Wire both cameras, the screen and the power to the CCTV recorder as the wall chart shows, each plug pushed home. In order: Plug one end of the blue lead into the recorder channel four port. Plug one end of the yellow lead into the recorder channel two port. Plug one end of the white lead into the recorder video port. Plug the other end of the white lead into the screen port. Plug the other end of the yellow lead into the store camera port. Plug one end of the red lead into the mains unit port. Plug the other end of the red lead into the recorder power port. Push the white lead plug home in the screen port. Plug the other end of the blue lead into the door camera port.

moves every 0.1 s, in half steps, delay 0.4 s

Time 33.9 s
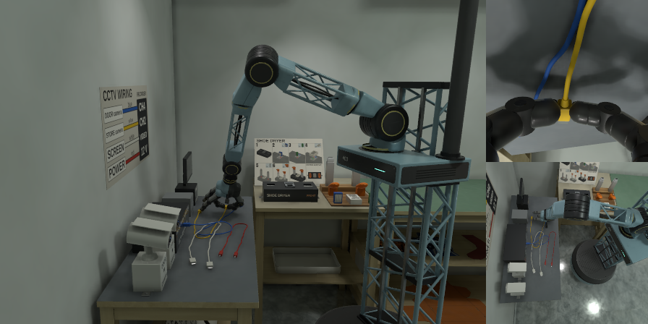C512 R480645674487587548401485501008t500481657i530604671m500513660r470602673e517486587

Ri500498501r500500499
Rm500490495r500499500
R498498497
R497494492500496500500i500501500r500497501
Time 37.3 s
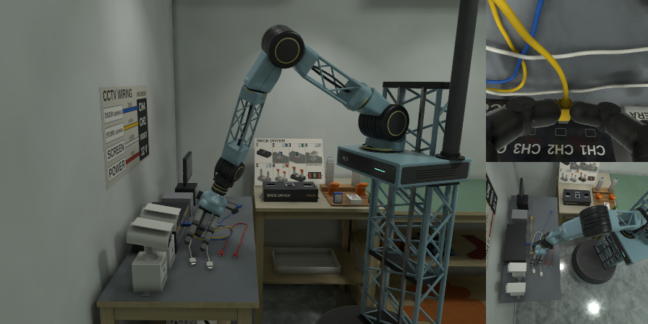C512 R459640583456590495506497400008t500482658i530594677m500513660r470594676e532472560

R477496501
R481498501
R483498500
R486498500
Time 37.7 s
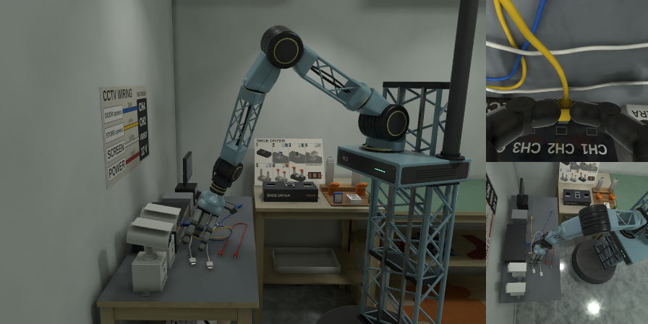C512 R457640583456590494506497400008t500482658i530594677m500513660r470594676e531473563

R488500501
R490500500
R490500500
hold
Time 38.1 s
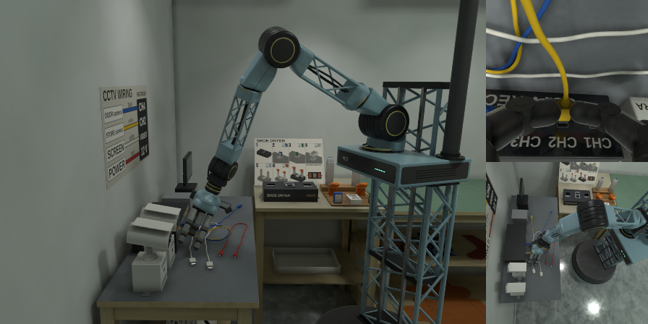C512 R453639583456590494507496400008t500482658i530594677m500513660r470594676e529472567

hold
R496500501
hold
hold
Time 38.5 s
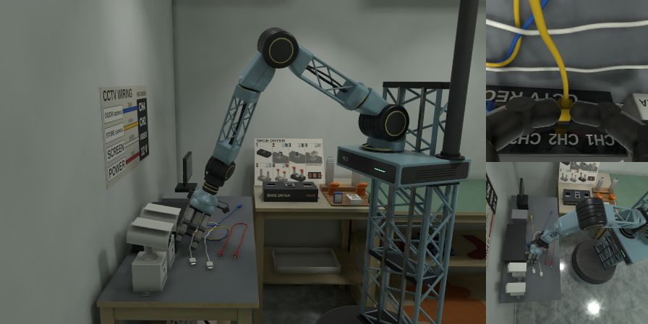C512 R450639583456590494507496400008t500482658i530594677m500513660r470594676e528473569

Rt500514492m500477486
R494500499t500515491m500476485
R493500500500498500500
R490500500500496500500
R487500499498496501500
R484498499498496501500
R483498497500496500500
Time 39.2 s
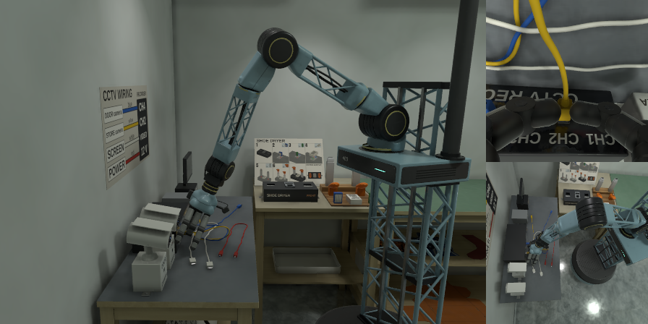C512 R450639583456590493507496400008t500482658i530594677m500513660r470594676e528473569

R481498496500496500500
R479500495498494501500
R478500493498494501500
R480500492498494501500
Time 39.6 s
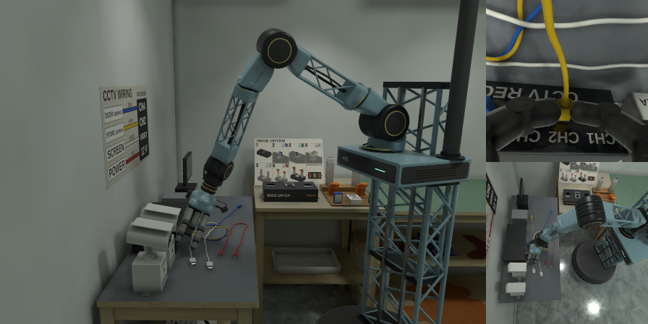C512 R449639584457590492511496401008t500482658i530594677m500513660r470594676e527473572

hold
R483502493
hold
hold
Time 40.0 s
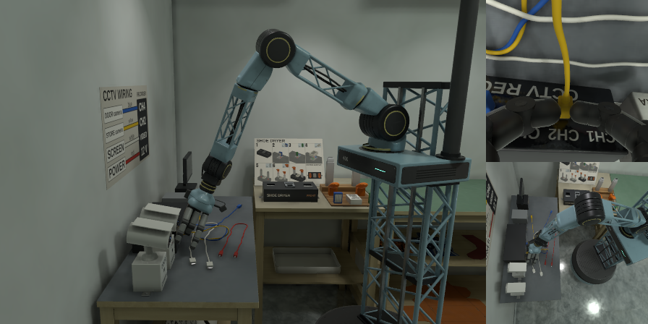C512 R448639584457590490515496401008t500482658i530594677m500513660r470594676e526473575

R488502494t500508496m500487493
R489502495500500500500t500501500m500499500
R495502496t500499500m500501500
R500502500
R507506503t500498500m500501500
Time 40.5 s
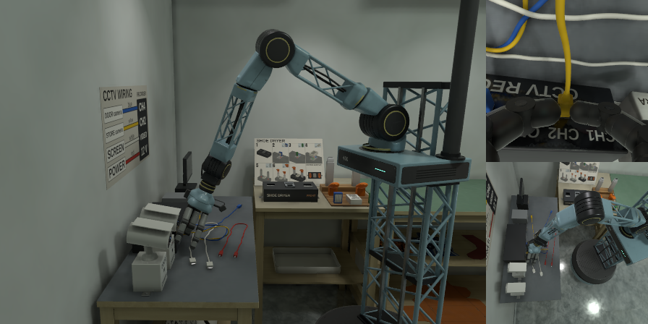C512 R448639584457590489516496401008t500482658i530594677m500513660r470594676e526473576

R511510505499502503500t500498500m500502500
R512510506499502503500t500494500i500502499m500506500r500502499
R508508504499502503500i500516491m500507500r500515492
R503504505t500497500i500520488m500506500r500520489
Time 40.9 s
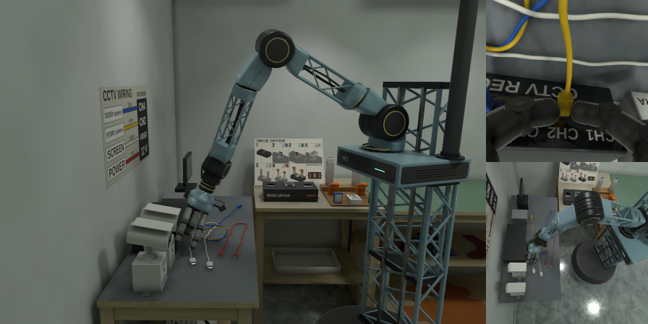C512 R447639584457590489517496402009t500481658i530594677m500514660r470594676e526472576

Rt500501500i500520487m500503500r500518490
Ri500515490m500499500r500515490
Rt500504500i500513490r500513490
Rt500506500m500495500r500510492
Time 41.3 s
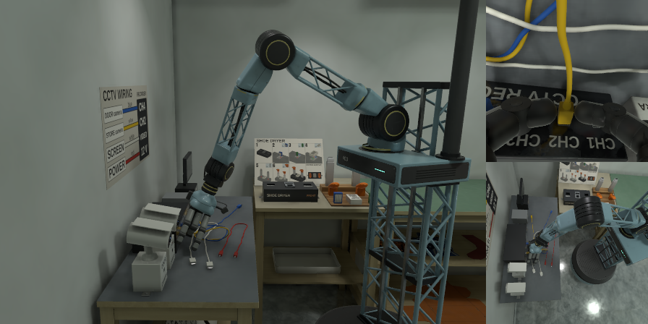C512 R449641584456589489516496401019t500477658i530598675m500519660r470597675e526474571

Rt500505500m500495500
Rm500495500
Rt500503500m500500499
Rt500503500
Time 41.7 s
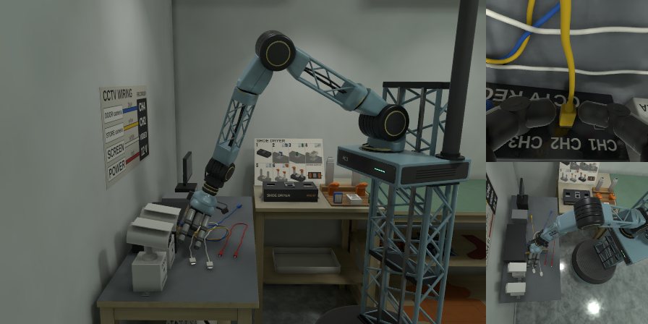C512 R449641585455589489516496401020t500478658i530621660m500521660r470619662e526475571

Rt500503497i500502498m500491495r500498501
Rt500508494i500499501m500481490r500495504
Rt500512491i500495504m500474485r500492506
Rt500512493i500493505m500477487r500492506
Ri500492506m500477487r500492506
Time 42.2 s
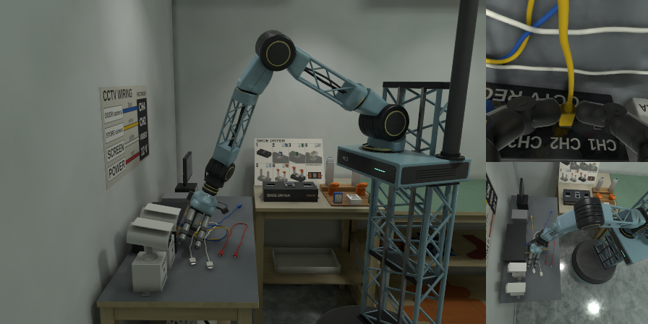C512 R449641585455589489516496401013t500483658i530621661m500519660r470625657e526475571

Rt500513492i500492506r500492506
Ri500492505r500492505
R498500501500502500500i500495503r500492505
R500500500500504500500i500498501r500492505
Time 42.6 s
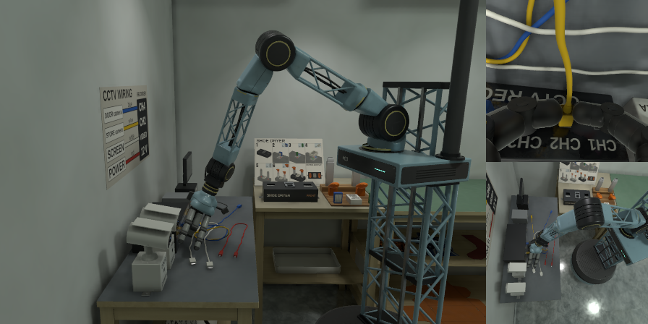C512 R449641584455589489516496401009t500483657i530616665m500515659r470617663e526475571

R499500498499508498500i500496502r500492505
R499498496498512497500i500495503r500492505
R499496496497514495500r500492504
R498498497498512497500i500496502
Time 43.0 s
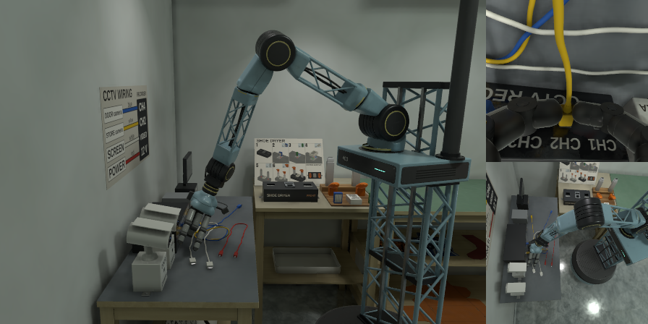C512 R450641584455589489516496401008t500484657i530607671m500515659r470609668e527475570

R496498498499508498500
R493498500r500496502
R490498500499502498500i500498501r500496502
R487498499500500500500
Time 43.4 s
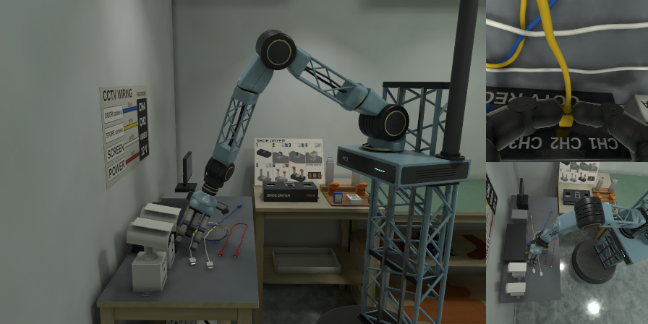C512 R450641584456589491509495401008t500484657i530603673m500515659r470600674e527474572

R484498499500498500500
R482500498500496500500
R479500498498496501500
R478500496498496501500
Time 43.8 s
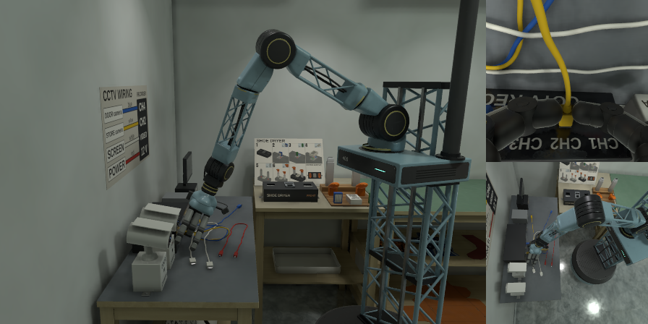C512 R450641584457590492507494400008t500483657i530599675m500515659r470598675e527473573

R479500495500496500500
R479500495
hold
hold
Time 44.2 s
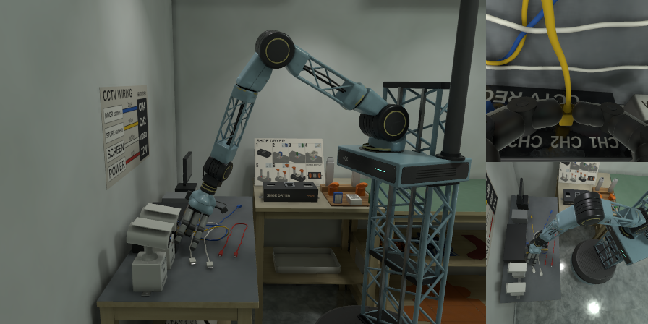C512 R449641584458590491510495401008t500483657i530598675m500515659r470597675e526473576

R484498494t500507497m500488494
R488500496t500501500m500499500r500501500
R492500498t500499500m500500501r500501500
R497500499m500500501r500501500
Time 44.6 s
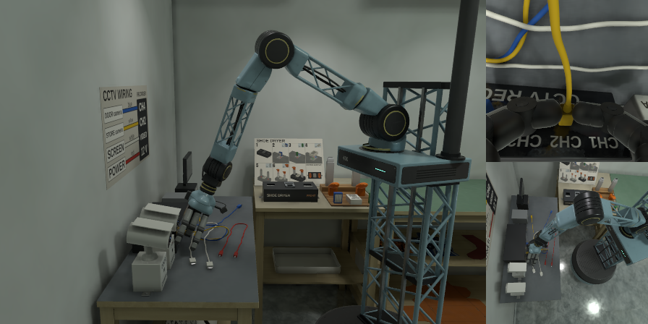C512 R449641584458590490512495401009t500483656i530598675m500515659r470596676e526473576

R506500501t500499499m500500499r500499500
R510500500t500499500r500500499
R511502502t500496500m500503499r500499500
R508500502t500496500m500503499
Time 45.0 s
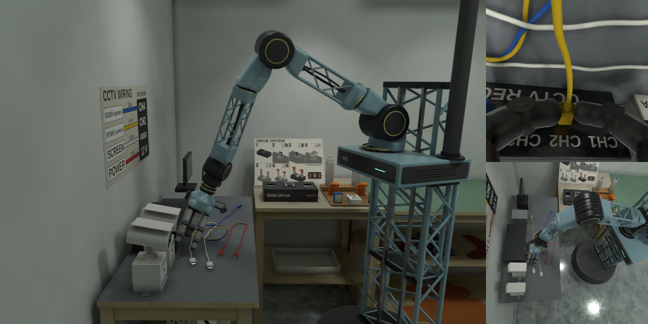C512 R448641584458590490513495401011t500482657i530598675m500517660r470596676e526473576

R506500501t500497500i500502499r500502499
Ri500514492m500502500r500514492
Rt500499501i500516490m500501501r500520489
Ri500515490r500520488
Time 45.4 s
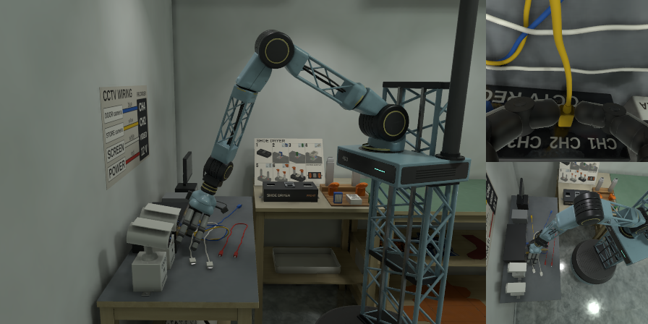C512 R449641584458590490512495401013t500481657i530598675m500517659r470595676e526473575

R500500500t500500501i500516487m500500501r500518487
R497500499501500502500r500508493
R496500498502498503500r500508493
R496500498503496505500r500504496
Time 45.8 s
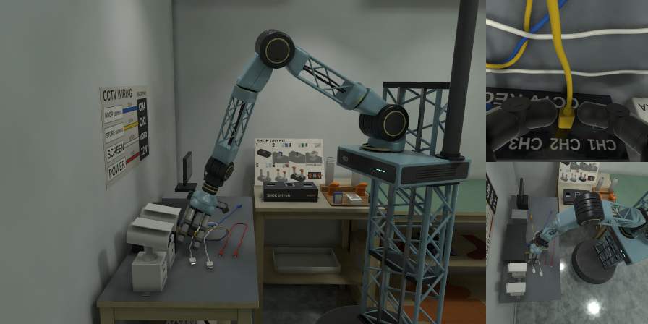C512 R450641584458590490512494401019t500478657i530608670m500520659r470607670e526473575

R496500498501496504500
R496500501
R497500499501498502500
hold
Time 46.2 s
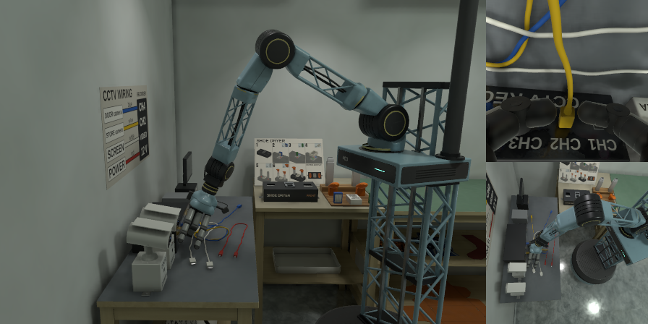C512 R450641584457590490513495401020t500478658i530623658m500521660r470622659e526473573

Rt500501500m500498500
Rt500505500m500495500
hold
Rm500495500
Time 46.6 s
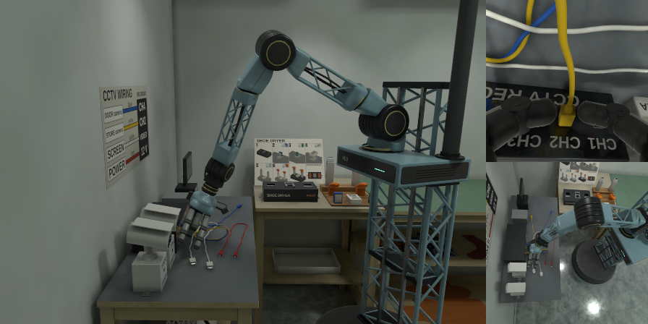C512 R449641584455589490515496401020t500478658i530624657m500521660r470625657e527475570

Rt500500501m500495500
Rt500501499i500499501m500496498r500499501
Rt500506496i500496504m500489493r500494505
Rt500511493i500493506m500482488r500493506
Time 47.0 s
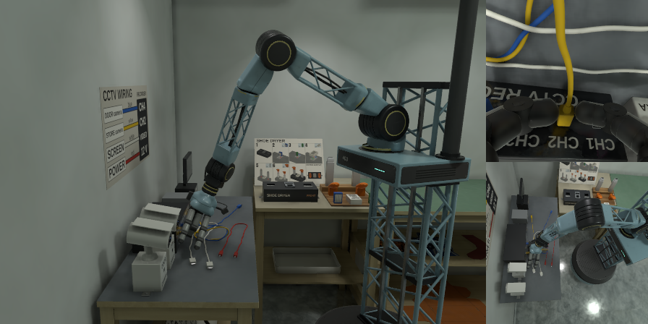C512 R449641584455589490515497401015t500480658i530624657m500518660r470625656e527475570

Rt500512492i500492506m500480487r500493506
Rt500513493i500492506m500479488r500492506
Rt500514493i500492506r500492506
Rt500514492i500492505m500478487r500492506
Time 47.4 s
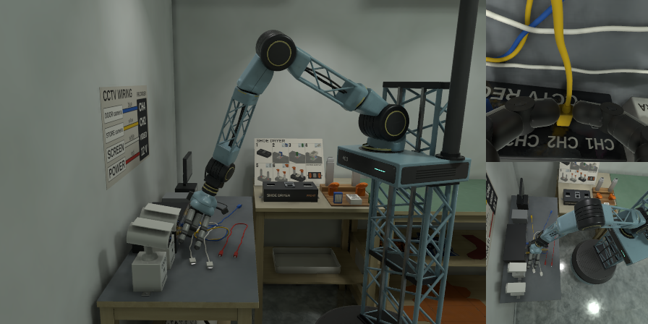C512 R449641584455589490515497401011t500481658i530624657m500515660r470625657e527475569

Ri500492505r500492505
Ri500492505r500492505
R500500500498502501500i500492505r500492505
R500500500498506501500i500492505r500492505
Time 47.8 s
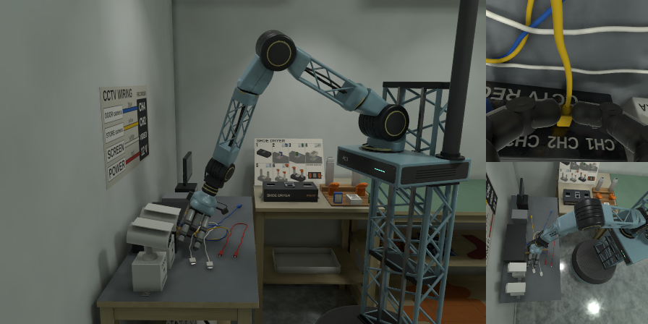C512 R449641584455589490515497401009t500482657i530614665m500514659r470614665e527475569

R501500497497508502500i500491504r500492504
R501502497497508502500i500493503r500495502
R499502498498506501500
R499500498498504501500i500498501r500497501
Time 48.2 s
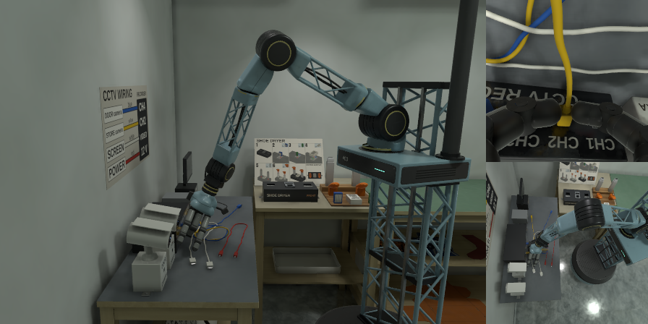C512 R449641584455589490514496401008t500483657i530605671m500514659r470605671e527475569

R496500498
R494500499
R492500498500498500500
R487500499
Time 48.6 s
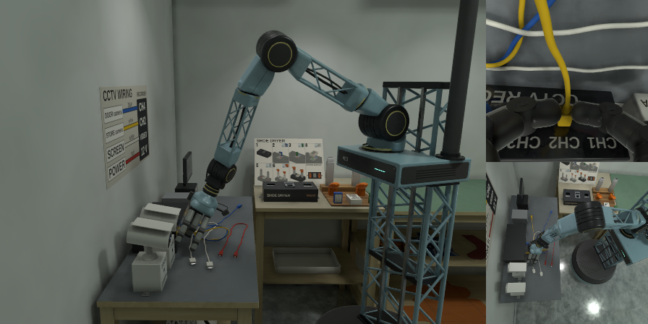C512 R449641584453588491509495401008t500483657i530596675m500514659r470598675e527475567

R484500499500496500500
R482500498500496500500
R482500495500496500500
R482498495
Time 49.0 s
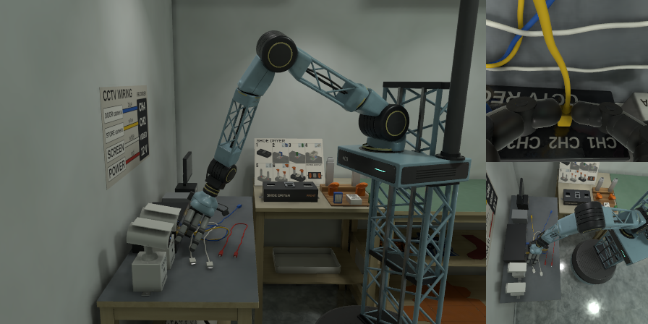C512 R449641584453588491509494401008t500483657i530595676m500514659r470597675e527476567

hold
hold
Rt500507497m500488494
R485500496t500500499m500499500r500501500
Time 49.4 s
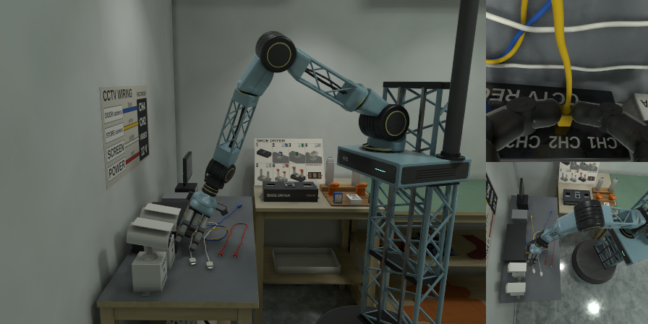C512 R448641584453588489513495401008t500483657i530595676m500514659r470596675e526476569

R491500497t500499500m500500501r500501500
R497500499t500499500m500501500r500501500
R506500501t500499500r500501499
R513498501t500499500m500500499
R524490500t500495500i500502499m500504499r500502499
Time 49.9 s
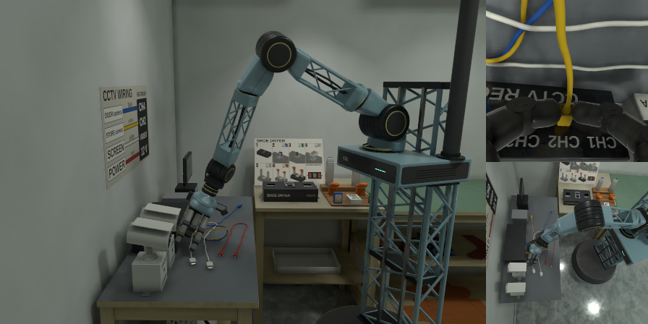C512 R448641584453588489513495401009t500482657i530595676m500515659r470595676e526476569

R529482497499496498500t500497500i500512494m500502500r500512494
R533480487499482498500t500495501i500517491m500505501r500517491e513476501
R533484477499468498500t500495501i500517490m500506501r500516490e510480510
R535494459499452498500t500496501i500516489r500516489e502488520
